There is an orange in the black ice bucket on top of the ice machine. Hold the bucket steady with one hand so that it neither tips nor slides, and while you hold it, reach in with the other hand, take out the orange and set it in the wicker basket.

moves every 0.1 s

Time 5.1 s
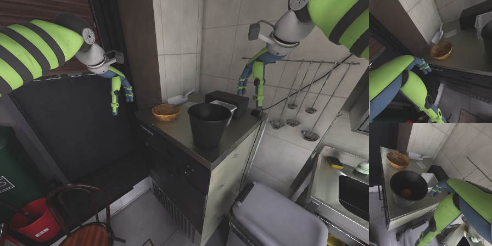C531 R554538353500600500501500600118t515472641i523610644m506610644e590533255 L440551370500600500499500400118t515527641i523390644m506390644e413533261

R498500500t500501500 L499500500m500501500
R498501501501499500500t500506502i500494500m500494500 L506501501500503500500t500495502i500506500m500506500
R497502502503497500500t500511502i500488500m500488500 L516501503501508500500t500489502i500512500m500512500
R496504504505494500500t500511504i500488500m500488500 L528502507501514501500t500489502i500512500m500512500
R496505506507492500500t500512501i500488500m500488500 L538502509502518501500t500491503i500512500m500512500
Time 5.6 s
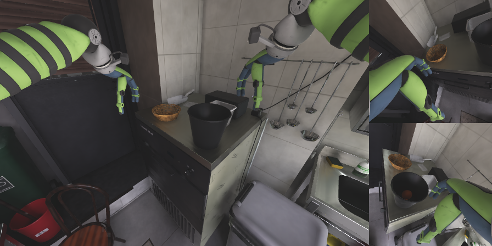C531 R554538354500600503497497600103t515482644i523599644m506600644e590533254 L445551371499600501490501400102t515518643i523401644m506400644e414533263

R495506507508491500500t500510500i500488500m500488500 L544503510502520501500t500492500i500505500m500505500
R495507507509490501500t500506498i500488500m500488500 L546503509503521501500t500498501i500505500m500505500
R495508507509489501500t500505499i500488500m500488500 L545503509503521501500t500495498i500503500m500503500
R495508507509489502500t500506501i500488500m500488500 L545503509503521501500t500495503i500504500m500502500
R495508507509490502500i500488500m500488500 L545503510502521500500t500499500i500502500m500502500
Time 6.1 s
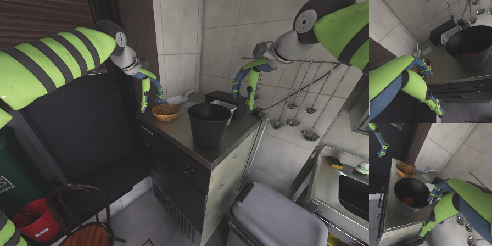C531 R551542359496598517480482596071t515493645i523579644m506580644e591533246 L468552377498600506456504410085t515509646i523409644m506408644e418534272

R495509508509490502500t500508499i500495500m500494500 L545504509502522500500t500497499m500501500
R495509508509489502500t500506500i500495500m500495500 L545503509503522500500t500493501i500507500m500504500
R495510508509489503500t500509501i500497500m500497500 L545504510503521499500t500499497i500499500m500501500
R494510507509489503500t500512502m500497500 L545503510503521499500t500499499i500502500m500501500
R495511507508489503500t500506501i500495499m500497499 L545503510502521499500t500503497i500496500m500498500
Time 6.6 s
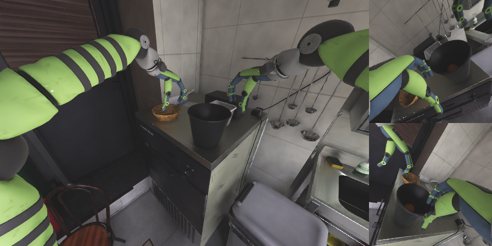C531 R549546363489595530465468588050t515507646i523572644m506572644e592534240 L490554381500600510428507431082t515509644i523411644m506411644e425536283

R495512508508489504500t500501500i500499500m500499500 L545503509503522499500
R496512508508490504500t500501500i500499500 L545504510503521499500
R496512508508491504500t500510501i499495499m500497499 L545504510503521499500
R496512507507491504500t500502500i500501500m500501500 L545503510502521499500
R497512507506491504500t500501500m500501500 L544503510502521499500
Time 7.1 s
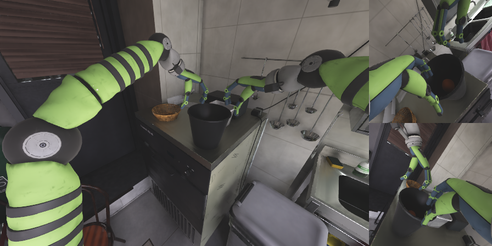C531 R547552367478590538454456577042t515512647i523569643m506571643e595535238 L511555386505599513409510459084t515509643i523410644m506409644e435541299

R497511506506492504500 L542503509502520498500
R497510505505493503500 L537503508502518498500
R496509503504495503500 L531502507502515498500
R497507503503496502500 L524501506501512499500
R497506502503497502500 L519501503501509499500
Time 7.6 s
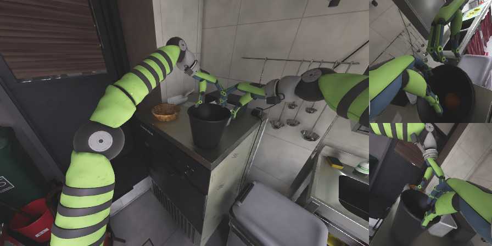C531 R546556369470586542450449570046t515511646i523571644m506572643e597536238 L526556390510599514402512482084t515509643i523410644m506409644e450551312

R498504501502498501500 L511501502501506499500
L505500500
R498499499500499500500 L501499499500501500500
L499499499
hold
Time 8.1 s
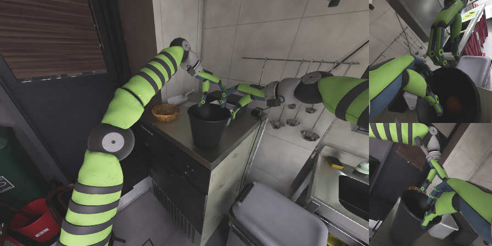C531 R546557370468585542449447568046t515511646i523571644m506572643e598536239 L530557390511598514402513487084t515509643i523410644m506409644e455553315

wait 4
R498499499 L498499499
R497499498 L497499498
hold
hold
hold
R499501500
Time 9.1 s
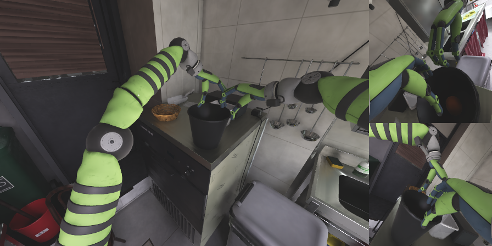C531 R545557369468585542449447568046t515511646i523571644m506572643e598536239 L529556390511598514402513487084t515509643i523410644m506409644e454553315

R497511502t500505500i500495500m500496500
R496521505
R495529506t500505500i500495500m500496500
R496529506t500505500i500495500m500496500
R496526505t499505500i500495500m500496500
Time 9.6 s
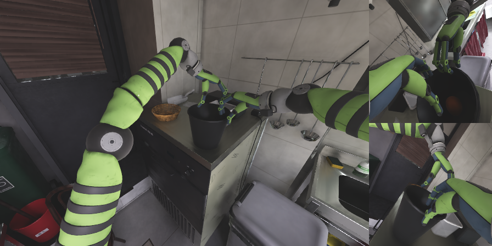C531 R544566371468585542449447568034t515517647i523565644m506567643e598536240 L529556390511598514402513487084t515509643i523410644m506409644e454553315

R496521504t499505500i500495500m500496500
R497512502t500505500i500495500m500496500
Rt500505500i500495500m500496500
Rt500505500i500495500m500496500
Rt500505500i500495500m500496500
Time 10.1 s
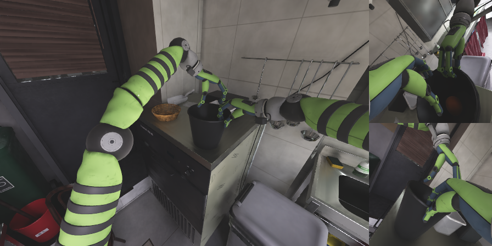C531 R544571373468585542449447568019t515525647i523557644m506560643e598536242 L529556390511598514402513487084t515509643i523410644m506409644e454553315

Rt500505499i500495500m500496500
Rt500499500i500495500m500496500
Ri500495500m500496500
Rt500497500i500495500m500496500
Ri500495500m500496500
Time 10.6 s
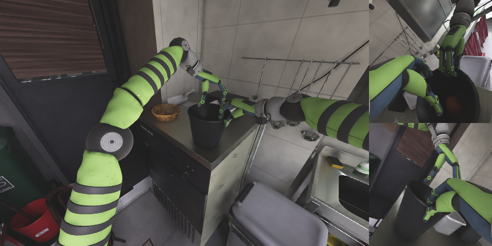C531 R544571373468585542449447568012t515525646i523549644m506554643e598536242 L529556390511598514402513487084t515509643i523410644m506409644e454553315

Ri500495500m500496500
Rm500496500
Ri500500499m500495500
Rm500495500
Rm500495500
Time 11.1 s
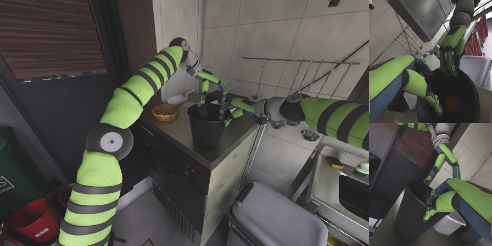C531 R544571373468585542449447568007t515525646i524547644m506547644e598536242 L529556390511598514402513487084t515509643i523410644m506409644e454553315

Rt500506500i499495498m500500499
Rt501511500i498491497m500500498
Rt501513500i498490497m500499498
Rt501512500m500497499
Rt501513500i497490496m500496499
Rt500514499
Ri497490495
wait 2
L498514500499501501500
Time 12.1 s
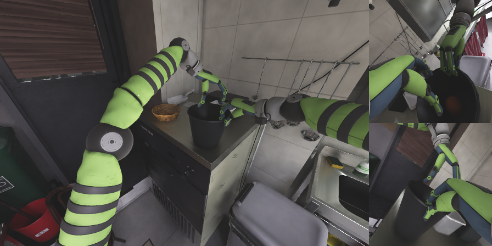C531 R544571373468585542449447568002t515528647i524545644m506546643e598536242 L529556390511598514402513487084t515509643i523409644m506409644e454553315

L498530501498502503500
L497544503496502504500
L498549503496503505500
L497552503496503506500
L498552502496502507500
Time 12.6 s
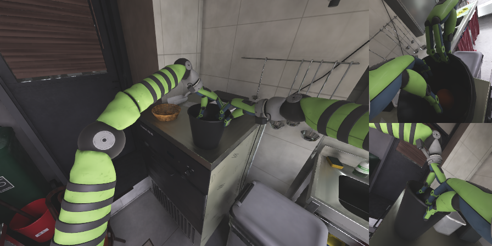C531 R544571373468585542449447568002t515528647i524545644m506546643e598536242 L529577391504600508401504491084t515509643i523409644m506409644e448554316

L498550502496502507500
Rt501514499i497490495m500498499 L498547503497501507500
L497541503497501507500
L498534502498501506500
L497527502498501505500
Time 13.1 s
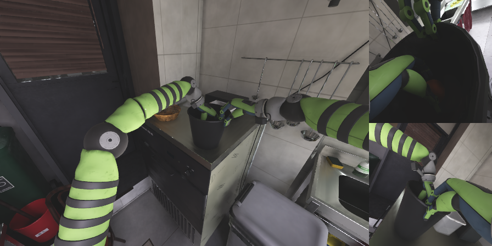C531 R544571373468585542449447568002t515528646i524545644m506546643e598536241 L528597392493600503400493493084t515509643i523409644m506409644e448557319

L497523503499500505500
L497519503499500504500
L498515502499500503500
L498510502499500502500
hold
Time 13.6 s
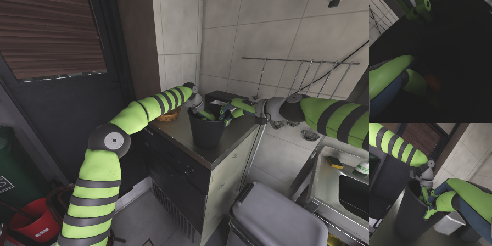C531 R544571373468585542449447568002t515528646i524545644m506546643e598536242 L527603394489599502401489493081t516506644i523409644m507411644e449559321

L499504501t499504499
Lt499505498m499497500
Ri496489495m499499500
Li500503500m499499500
Lt499504499i500508500m499500500
Li500512500
Li500512500
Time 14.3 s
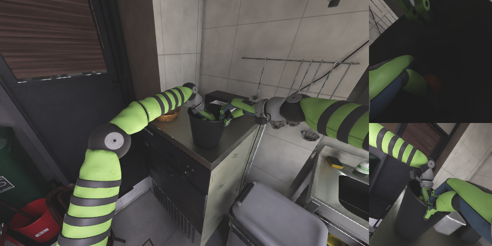C531 R544571373468585542449447568002t515529646i522546644m505547644e598536242 L527604394489599502401489493077t515507644i523416644m507413644e449559321

Lt500494501i500501499m499502499
Lt500487503i499504499m499503499
Lt500481504i499508499m499505499
Li499510499
L499501500t500484503i499512499m500508499
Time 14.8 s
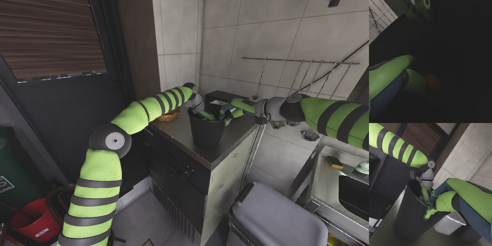C531 R544571373468585542449447568002t515529646i522546644m505547644e598536242 L527604394488599501401489493071t515501646i523415644m506413644e449559322

L500492499500498500500i499513499
Ri498488494 L500480499501495499500
L500462498503491498500
L499447498504488496500
L497438500505486494500
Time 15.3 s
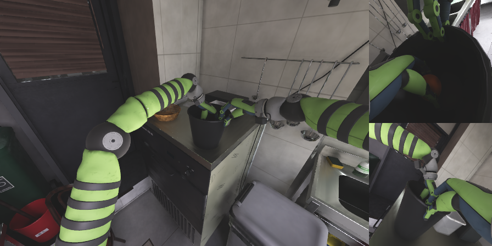C531 R542568373468585542449447568002t515529646i524546644m505547644e597533242 L525590394490599503402491483069t515500646i523416644m506414644e449553318

L495436504506485493500
L492436509506483493500
L490439514507482493500
L485444520507481492500
L479452526507481492500
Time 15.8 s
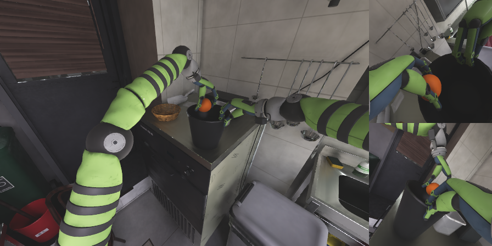C531 R544571373468585542449447568002t515529646i524545644m505547644e598536242 L524565399500599511409504458069t515500646i523416644m506414644e455553314

L470465532507481493500
L464479537507480494500
L459494541506481496500t501488502
L458506542505482496500
L458517543504484497500
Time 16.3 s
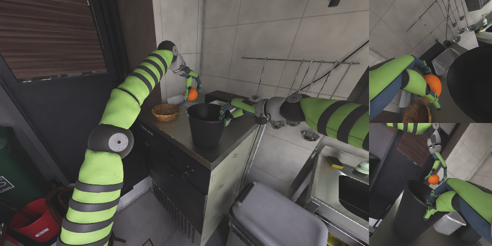C531 R544571373468585542449447568002t515529646i524545644m505547644e598536241 L507558419504598521429518432069t515500646i523417644m506414644e453555317

L459523542504485498500
L459526541503486499500
L461528540503486499500
L461530539503487499500
L462531538503487499500
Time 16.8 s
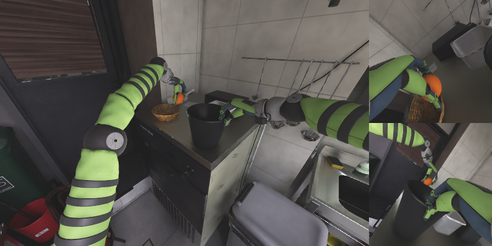C531 R544571373468585542449447568002t515529646i524545644m505547644e598536241 L489571438500597526446522419069t515500646i523417644m506414644e446558321

Rt501513500i496488494 L462531537502488499500
L465530536502488499500
L468526532502490500500
L473523527502491500500
L478518521502493500500
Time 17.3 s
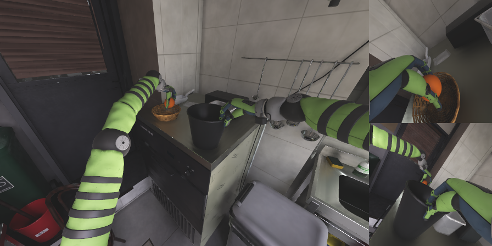C531 R544571373468585542449447568002t515529647i523545644m505547644e598536241 L475584453497596528460524411069t515500646i523417644m506414644e445567328

L483513515501494500500
L490507508501497500500
hold
hold
L499498499
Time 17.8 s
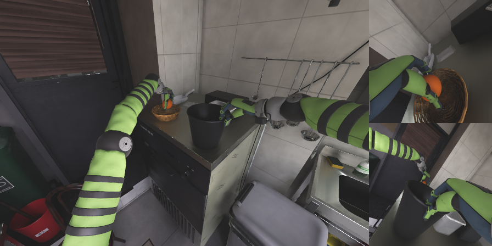C531 R544571373468585542449447568002t515529647i523545644m505547644e598536241 L471586457496596529464525410069t515500646i523417644m506414644e445570331

hold
Lt500489501i499511498m500506499
L498500499
L497509501500498498500
L495520503500495496500
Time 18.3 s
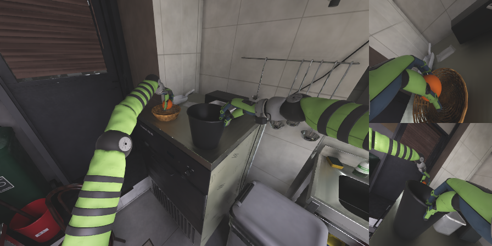C531 R544571373468585542449447568002t515529647i523545644m505547644e598536241 L471588457496596529465526410071t515502645i523417644m506415644e444570331

L494529506499494495500
L494530509498494494500
L494527511498494495500
L495522511498495495500
L496516508498496497500
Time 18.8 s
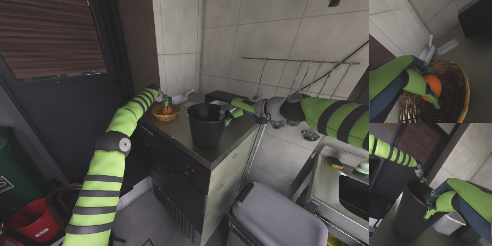C531 R544571373468585542449447568002t515529647i523545644m505547644e598536241 L470601462502597525476525406071t515502645i523417644m506415644e442572332

L497510505
L498505502499499499500
hold
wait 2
Lt501494502i499505500m500503500
L499498499t500501500i500500501m500501500
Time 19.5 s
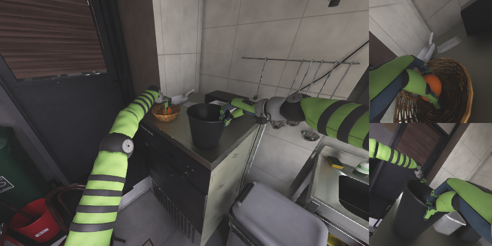C531 R544571373468585542449447568002t515529647i523545644m505547644e598536241 L469603463503597524477524406072t515502645i523416644m506414644e443576334

Li500499500m500499500
Lt500502499i500499499m500498499
Lt500501499i500498499m500498499
Lt500502500i500498500m500497500
Lt500507500i500490500m500492500
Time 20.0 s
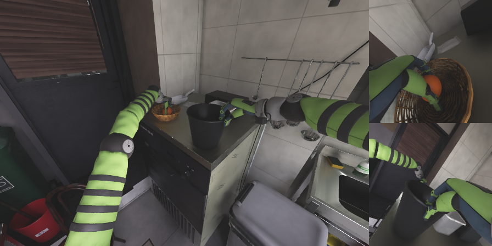C531 R544571373468585542449447568002t515529647i523545644m505547644e598536241 L469603463503597524477524406079t515506644i523413644m507410644e443576335

Ri496487493m501499499 Lt500512499i500485500m500489500
Lt500508498i500490499m500492499
Lt500505499i500497500
hold
Lt500499501
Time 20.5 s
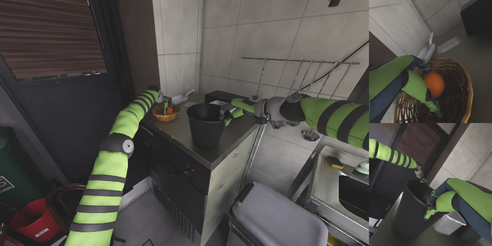C531 R544571373468585542449447568002t514529647i522545644m507547644e598536241 L469603463503597524477524406098t515515645i523401644m507401643e443576335

Rt501510500i498490496 L499498499t500503498i500499500
Rt500503500i500497499m500499500 L498491497t500509498i500493500m499494501
Rt500499500i500501500m500501500 L498481494t500507499m499493501
Rt500499500m500502500 L497469486501499500500m500494500
R499498499t500498500i499502499 L496459479503499499500t500501500
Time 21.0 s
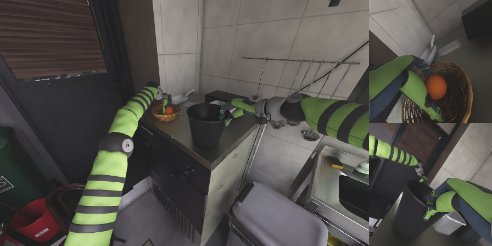C531 R544571373468585542449447568005t514527647i522547644m507548644e598536241 L469598461503597524478524406112t515522643i523395644m506395644e444574334

R500490497t500498500i500502500m500503500 L495453472
R501479494t500494500i500507500m500507500 L494451470502500499500
R505465488501500500500t501488500i500516500m500514500 L495452471
R508458481t501483500i500517500m500518500 L495453473500500500500
R514458470t501481499i501519500m500518500 L495459476
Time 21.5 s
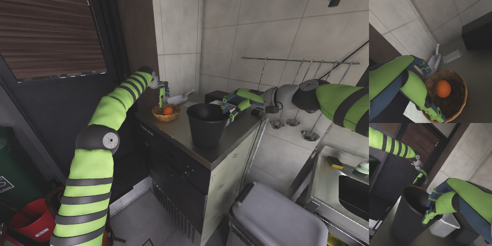C531 R546561369468585543449447568031t515516647i522561644m507562644e598536238 L468576449503596527478527406113t515523643i523395644m506394644e440560322

R518465462t500481498i501519500m500516500 L496465479499500500500
R518472460t500485497i501517500m500516500 L497473483498500500500
R516478464t500492498 L497480488
R512483472t500498499 L498488493
R509487479t500501500
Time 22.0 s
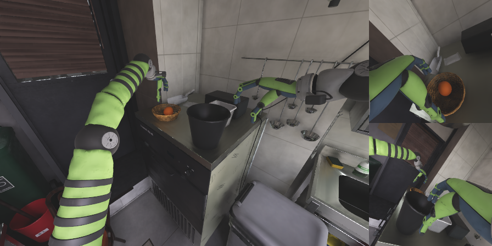C531 R555548353468584543449446568072t515497644i523583644m507584644e600540224 L467564442503597526478526406113t515523643i523395644m506394644e441558321

R504492488
hold
R499499498
R499499499 L498500499
L498500499
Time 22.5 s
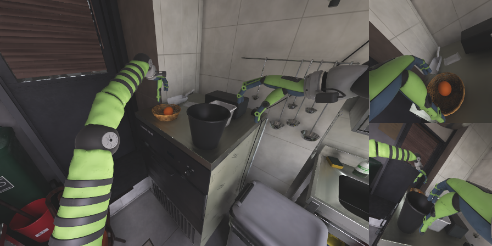C531 R556546351468585543449447568071t515498644i523583644m507584644e600540222 L467564442503597525478525406113t515523643i523395644m506394644e441558321

hold
hold
hold
hold
hold
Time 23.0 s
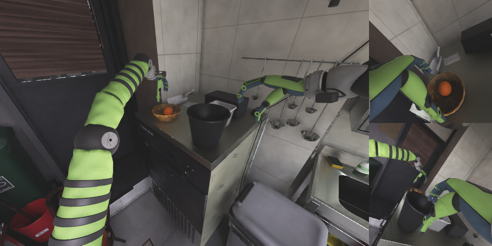C531 R556546351468585543449447568071t515498644i523583644m507584644e600540222 L467564442503597525478526406113t515523643i523395644m506394644e441558320

hold
hold
hold
hold
hold
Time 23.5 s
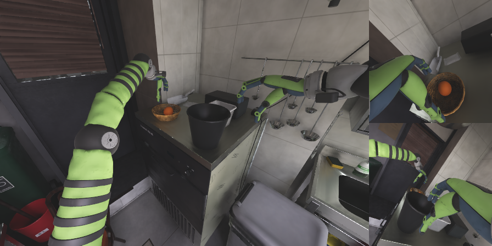C531 R556546351468585543449447568071t515498644i523583644m507584644e600540222 L467564442503597525478526406113t515523643i523395644m506394644e441558321

done
